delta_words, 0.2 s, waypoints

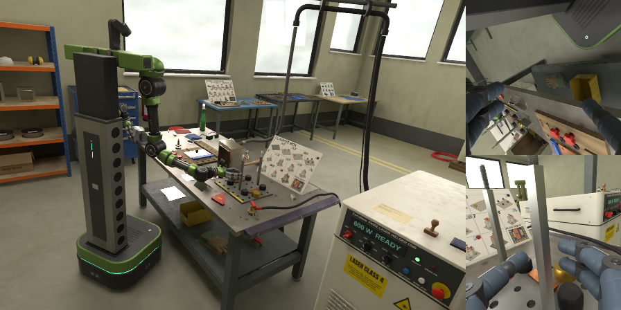R 116 738 1590, 99 -1 -10, -10 0 -99, 34, tips 0 -26 146, 12 25 147, -12 25 147. L -661 714 1970, 47 69 -55, -4 64 76, 89, tips 0 54 145, 12 -53 147, -12 -53 147. Base. Camera 1617, 4 36 93, 100 -10 0

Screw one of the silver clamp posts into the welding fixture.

R left 32 up 3 away 7 tipnear 4 ccw 2 tipright 1 open 1t500500500i500501500m500501500 L right 0 tipaway 0 close 1t500500500i500500500m500500500 B500500500
